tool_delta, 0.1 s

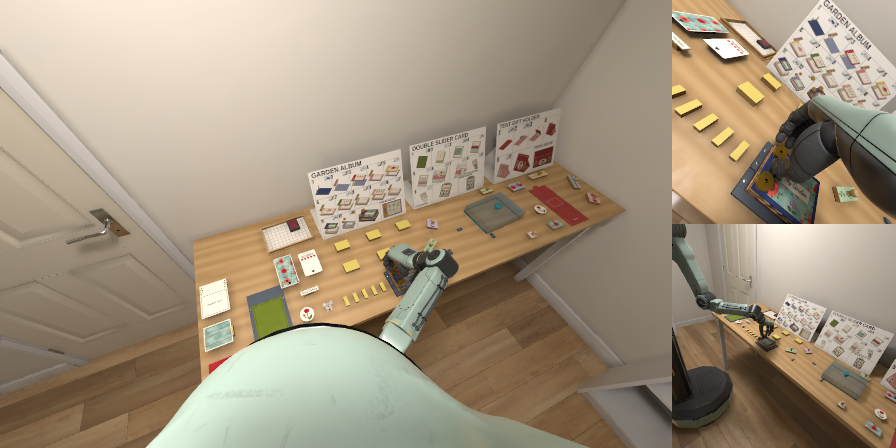R 221 869 457, -1 100 2, -51 -2 86, 28, tips 19 32 149, 31 79 150, 8 80 149, -13 48 80. Base. Head -10 52. Camera 928, 0 79 62, 100 0 0

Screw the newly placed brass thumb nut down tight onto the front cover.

R499499501501501460499t500500500i500499500m500500500r500500500 B500500500 E500500
